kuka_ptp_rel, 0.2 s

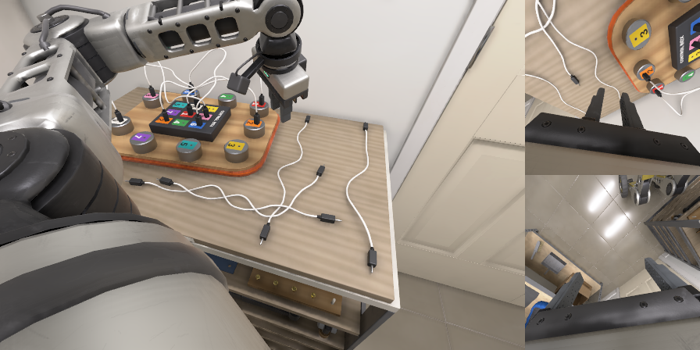R joints -6 116 28 105 -60 101 -154, 343 -381 292, 0 0 -100, 0 100 0, 110. L joints 97 77 -83 119 76 -96 25, 423 379 178, 32 22 -92, 19 94 29, 29. Torso joints 346. Base. Head 49 44. Camera 95 62 423, 48 55 -69, 75 -66 0

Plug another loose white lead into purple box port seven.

R: PTP_REL {A1 -0.07, A2 0.02, A3 0.00, A4 -0.03, A5 -0.01, A6 -0.04, A7 -0.03}
L: PTP_REL {A1 -4.85, A2 -4.51, A3 -1.57, A4 0.14, A5 -4.49, A6 5.28, A7 17.32}
